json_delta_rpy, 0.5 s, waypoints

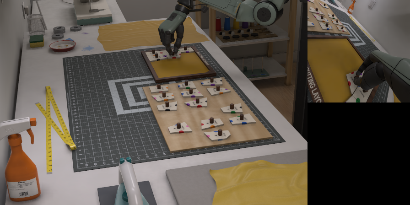R 344 -467 39, 0 0 -100, 99 -11 0, 0, tips 20 44 148, 21 71 150, 8 54 75, -13 52 68. Base. Camera 1790 1010 795, -60 -67 -44, -73 68 -5

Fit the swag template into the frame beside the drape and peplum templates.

{"arm": {"position": {"x": 1.7, "y": -2.6, "z": -2.5}, "rotation": {"roll": 0.0, "pitch": 0.0, "yaw": 0.5}, "thumb": {"thumb_x": 1.4, "thumb_y": 7.9, "thumb_z": -2.2}, "index": {"index_x": 0.9, "index_y": -7.7, "index_z": -2.4}, "middle": {"middle_x": 0.0, "middle_y": 0.0, "middle_z": -0.1}, "ring": {"ring_x": 0.0, "ring_y": -0.8, "ring_z": 0.5}}}
